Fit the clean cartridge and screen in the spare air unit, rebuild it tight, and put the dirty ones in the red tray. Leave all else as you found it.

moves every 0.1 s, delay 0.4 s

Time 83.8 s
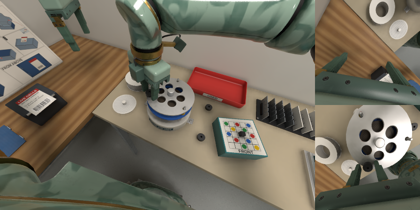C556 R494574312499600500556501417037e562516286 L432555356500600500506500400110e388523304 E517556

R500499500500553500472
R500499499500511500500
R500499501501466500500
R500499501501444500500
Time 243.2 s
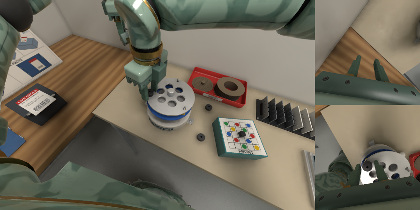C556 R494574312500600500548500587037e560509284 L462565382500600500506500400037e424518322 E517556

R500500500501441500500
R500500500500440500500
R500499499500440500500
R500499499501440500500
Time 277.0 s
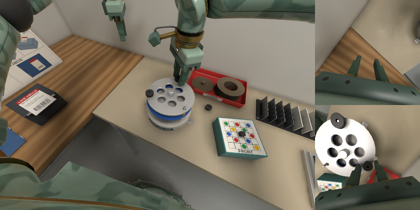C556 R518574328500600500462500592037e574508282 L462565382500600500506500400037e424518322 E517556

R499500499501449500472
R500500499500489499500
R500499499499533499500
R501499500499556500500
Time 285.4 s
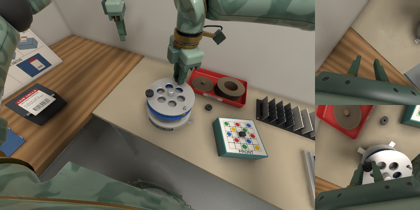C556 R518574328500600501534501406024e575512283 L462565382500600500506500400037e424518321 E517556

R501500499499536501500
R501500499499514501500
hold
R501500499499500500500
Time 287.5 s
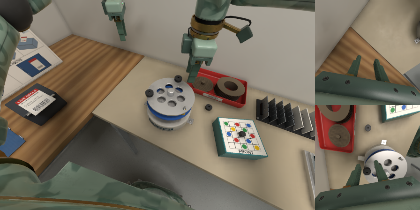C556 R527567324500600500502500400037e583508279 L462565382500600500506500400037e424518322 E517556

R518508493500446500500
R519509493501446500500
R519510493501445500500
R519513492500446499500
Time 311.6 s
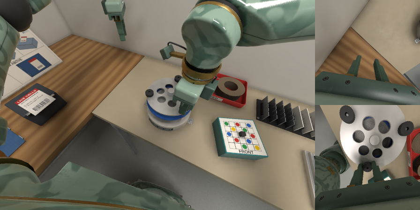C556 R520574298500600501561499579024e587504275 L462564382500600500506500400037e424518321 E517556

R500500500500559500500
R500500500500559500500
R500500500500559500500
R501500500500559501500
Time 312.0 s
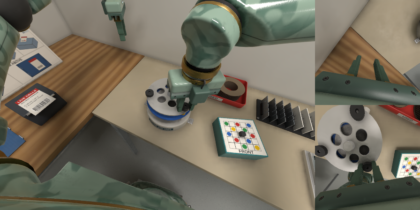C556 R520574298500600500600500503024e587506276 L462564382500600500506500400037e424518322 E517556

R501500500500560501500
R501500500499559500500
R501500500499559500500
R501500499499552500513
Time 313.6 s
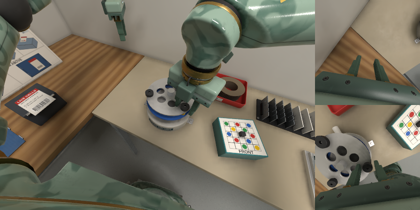C556 R520574298500600500576500435037e588508277 L462564382500600500506500400037e424518321 E517556

R499499499500440500500
R500499500500440500500
R500500500500441500500
R500500499501440500500
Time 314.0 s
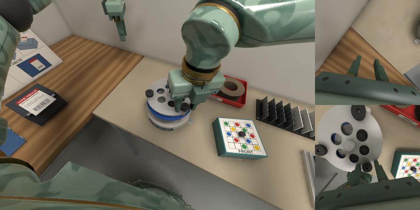C556 R520575299500600500596500527037e587506276 L462565382500600500506500400037e424518322 E517556

R500499499501441501500
R500499499500440500500
R500499500500441500500
R499499500500441500500
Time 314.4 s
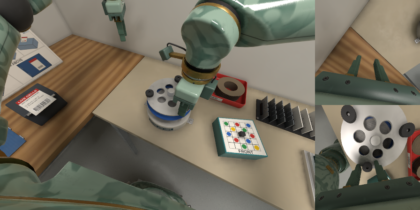C556 R520575299500600500540500592037e586504276 L462565382500600500506500400037e424518322 E517556

R500500499500441500500
R500500499501441500500
R500500499501440500500
R500499500500440500500
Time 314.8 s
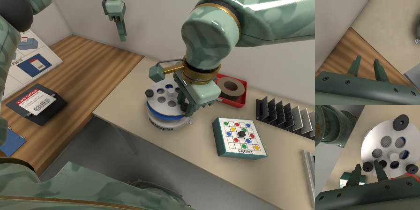C556 R520575298500600500456500590037e586503275 L462565382500600500506500400037e424518322 E517556

R500499500500440500500
R500499499500445500500
R500500499501465500500
R500500499501486500500
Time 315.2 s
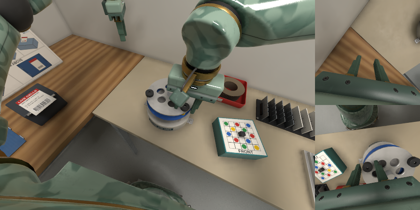C556 R520575298500600500403500524037e586503275 L462565382500600500506500400037e424518322 E517556

hold
hold
R500499500499523500472
R500499500499546500500e497498500
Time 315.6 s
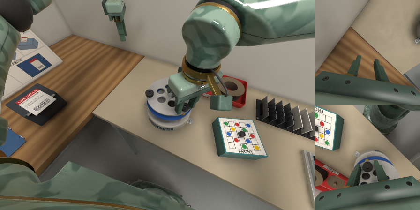C556 R520575299500600500412500452037e586502275 L462565382500600500506500400037e424518322 E517556

R499499499500554500500
R500499499500555499500
R500499499500555500500
R500499499500556500500
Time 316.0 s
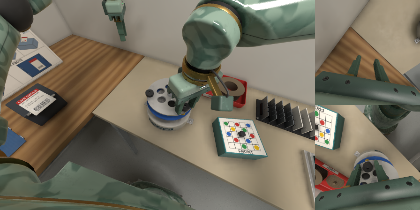C556 R520575298500600500412500453037e586502275 L462565382500600500506500400037e424518322 E517556

R500499499499555500500
R500499499499555500500
R500499499499556500500
R500499499499556500500
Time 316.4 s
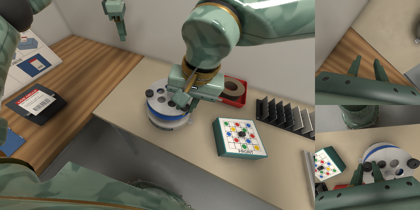C556 R520575298500600500408500540025e586502275 L462565382500600500506500400037e424518321 E517556

R500499499499555500500
R500499499499555500500
R500499499499556500500
R500499499499556501500
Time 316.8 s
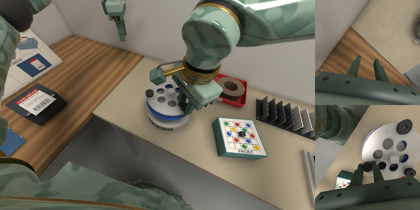C556 R520575298500600500456500590025e586503275 L462565382500600500506500400037e424518322 E517556

R500499499499555501500
R500499499499555501500
R500499499499555501500
R500499500499556501500
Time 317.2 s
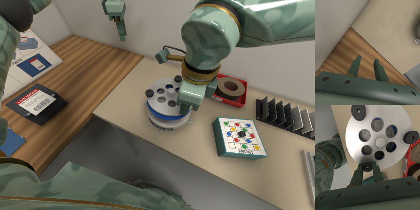C556 R520575298500600501536499593025e586504275 L462565382500600500506500400037e424518322 E517556

R500499500499555501500
R500499500499555501500
R500499500500556501500
R500499500500553500500
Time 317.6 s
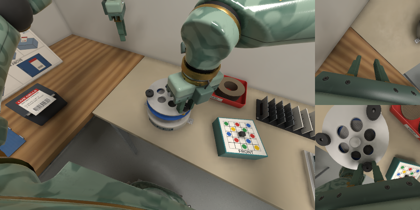C556 R520575298501600501596499528025e587506276 L462565382500600500506500400037e424518322 E517556

R500499500500540500500
R500499500500527500500
R500499499500488500500
hold
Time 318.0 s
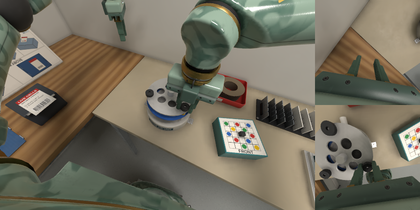C556 R520575298500600500587500450025e588508277 L462565382500600500506500400037e424518322 E517556

hold
hold
hold
R500500499500507500500
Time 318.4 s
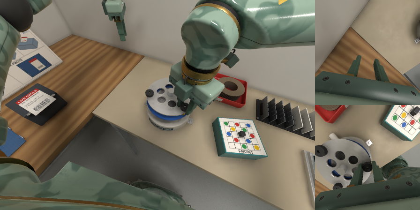C556 R520575298500600500568500427025e588509277 L462565382500600500506500400037e424518322 E517556

R500500499500514500500
R500500499500512500500
R500500499500506500500
hold
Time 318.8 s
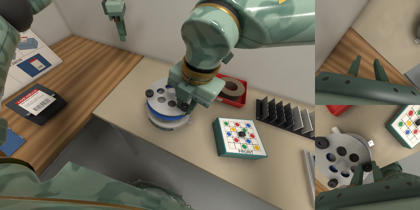C556 R520575298500600500575500433024e588508277 L462565382500600500506500400037e424518321 E517556

hold
R500500499500501500513
hold
hold
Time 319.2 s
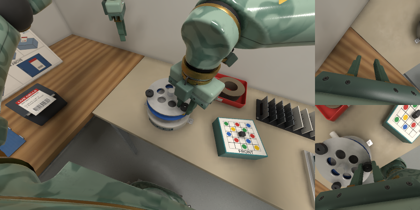C556 R520575298500600500566500425024e588509277 L462565382500600500506500400037e424518322 E517556

hold
R499491500500499500500
R499478500500497500500
R497473500500486500500
R493479501500470500500
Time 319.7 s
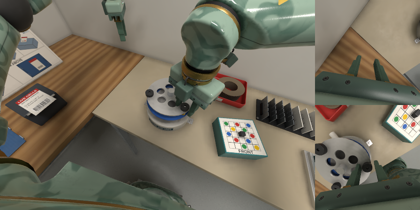C556 R520575298500600500565500424037e588509277 L462565382500600500506500400037e424518322 E517556

R490487504500457500500
R489493505500449500500
R489497505501444500500
R488499505501442501500
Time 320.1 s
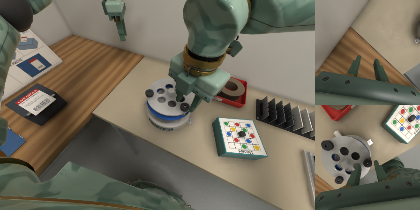C556 R519569299500600500568500427037e587505275 L462565382500600500506500400037e424518321 E517556

R488500505500443500500
R488500505500443500500
R488500506501443501500
R488500505501443501500
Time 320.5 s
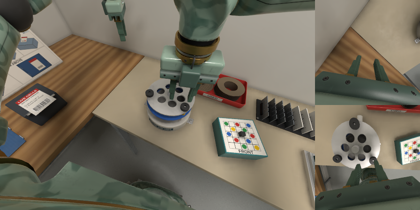C556 R515564300500600500599499483037e582502276 L462565382500600500506500400037e424518322 E517556

R488500505501443500500
R488500505501444500500
R488500505500443500500
R489501505500443500500
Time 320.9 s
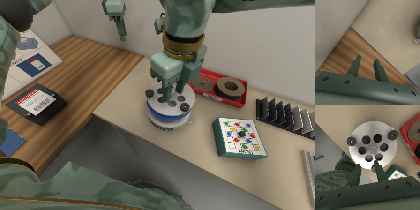C556 R510565303501600500578500562037e577501278 L462565382500600500506500400037e424518322 E517556

R489501505500443500500
R488500505501443501500
R488500505501443501500
R488500505500443500500
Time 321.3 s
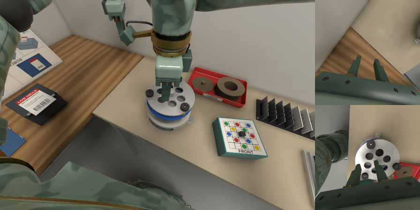C556 R505565306500600500496500600037e571501279 L462565382500600500506500400037e424518322 E517556

R488501505500443500500
R488500505501443500500
R490500504501450500500
R492500503500459500500
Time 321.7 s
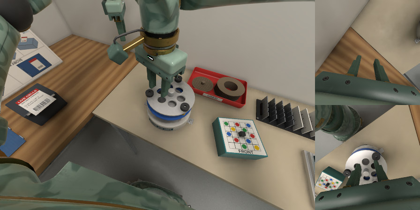C556 R500565308500600500423500563037e566501280 L462565382500600500506500400037e424518322 E517556

R495500502500473500500
R497500501500487500500
hold
hold
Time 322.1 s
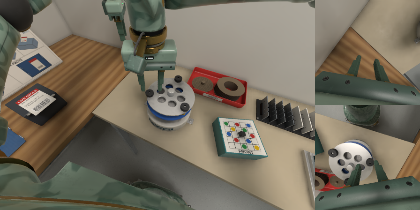C556 R495566311501600500401501488037e560502281 L462565382500600500506500400037e424518322 E517556

hold
R501509500501497501500
R501518500501494501500
R501520500
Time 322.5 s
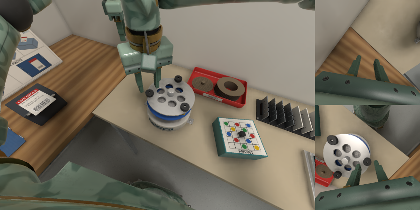C556 R493566311501600500407500464037e558502282 L462565382500600500506500400037e424518322 E517556

R500516500
R500509499
R500503499
hold
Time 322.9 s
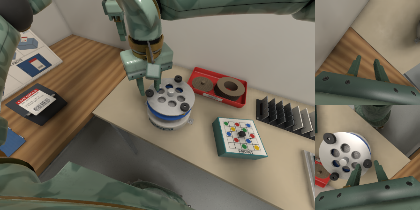C556 R494571312500600500409500459037e559504283 L462565382500600500506500400037e424518322 E517556

R500499499500500500473
R500499499
hold
hold
